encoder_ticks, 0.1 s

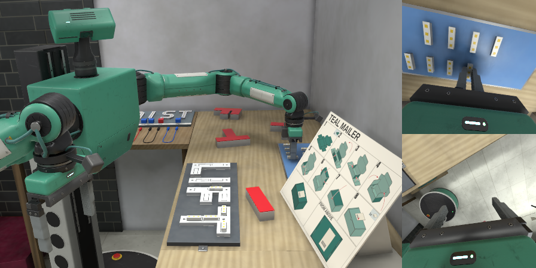R joints -24 87 50 109 97 -116 19, 405 -563 222, 0 0 -100, 0 -100 0, 110. L joints 86 45 -90 78 87 -87 48, 689 338 24, 0 0 -100, 26 -96 0, 11. Torso joints 518. Base. Camera 862 -1034 606, -35 87 -34, 93 35 -4
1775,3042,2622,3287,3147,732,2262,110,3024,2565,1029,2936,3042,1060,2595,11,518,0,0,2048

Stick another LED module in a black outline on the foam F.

1776,3041,2622,3287,3147,732,2262,110,3044,2567,1042,2951,3050,1030,2606,7,518,0,0,2048
